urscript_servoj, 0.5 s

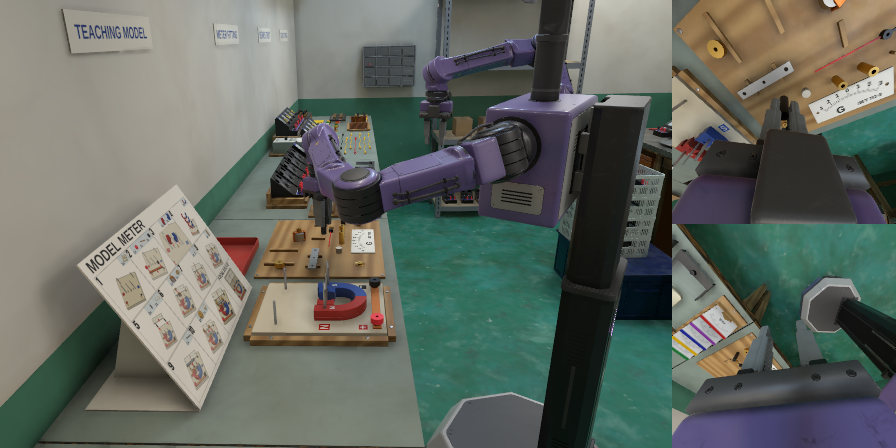R joints 157 51 34 119 -28 -93 -31, 420 -245 244, 0 0 -100, -97 -22 0, 35. L joints 70 52 112 101 -60 -120 79, 513 236 107, 0 -1 -100, -14 -99 0, 14. Torso joints 728. Base. Camera -219 1217 558, 54 -77 -35, -82 -57 -2
servoj([2.7474, 0.8922, 0.5963, 2.0814, -0.4906, -1.6208, -0.5330]) # right
rq_move(161) # right
servoj([1.2130, 0.9061, 1.9551, 1.7698, -1.0484, -2.1013, 1.3875]) # left
rq_move(218) # left
set_torso([0.728])
set_base([0.000, 0.000, 0.0000])

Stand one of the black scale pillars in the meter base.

servoj([2.7477, 0.8916, 0.5962, 2.0819, -0.4915, -1.6205, -0.5323]) # right
servoj([1.1228, 1.3229, 2.0409, 1.8959, -0.9941, -2.0028, 1.0367]) # left
rq_move(255) # left
